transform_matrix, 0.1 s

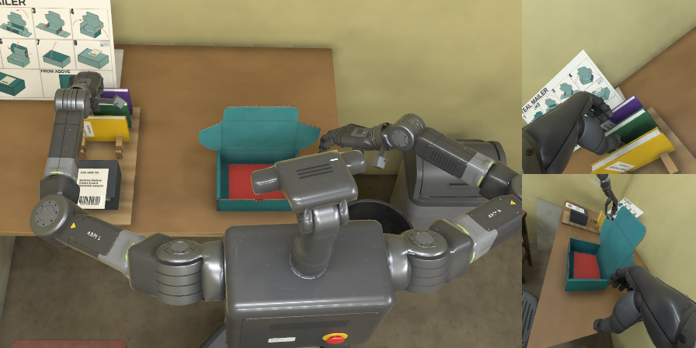R 408 -162 953, -9 18 -98, 57 82 10, 72, tips 15 3 125, 21 90 126, 4 90 126, -13 91 122, -27 91 109. L 621 450 953, 17 -1 -98, -98 6 -18, 35, tips 15 -21 125, 21 -71 125, 4 -72 125, -12 -72 122, -28 -75 109. Base. Camera -437 170 2420, 48 -8 -87, -7 -100 5
right matrix: -0.819 0.567 -0.085 0.408 0.546 0.817 0.183 -0.162 0.173 0.103 -0.979 0.953; gripper: 0.072; thumb: 0.015 0.003 0.125; index: 0.021 0.090 0.126; middle: 0.004 0.090 0.126; ring: -0.013 0.091 0.122; little: -0.027 0.091 0.109
left matrix: -0.057 -0.983 0.175 0.621 -0.998 0.055 -0.012 0.450 0.003 -0.175 -0.985 0.953; gripper: 0.035; thumb: 0.015 -0.021 0.125; index: 0.021 -0.071 0.125; middle: 0.004 -0.072 0.125; ring: -0.012 -0.072 0.122; little: -0.028 -0.075 0.109
base: 0.000 0.000 0.000

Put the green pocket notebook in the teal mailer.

right matrix: -0.820 0.567 -0.085 0.408 0.546 0.817 0.183 -0.162 0.173 0.104 -0.979 0.953; index: 0.021 0.091 0.126; little: -0.027 0.092 0.108
left matrix: -0.052 -0.986 0.156 0.621 -0.999 0.051 -0.010 0.450 0.002 -0.157 -0.988 0.944; gripper: 0.025; thumb: 0.015 -0.027 0.125; index: 0.021 -0.067 0.126; middle: 0.004 -0.067 0.125; ring: -0.012 -0.067 0.122; little: -0.028 -0.070 0.109
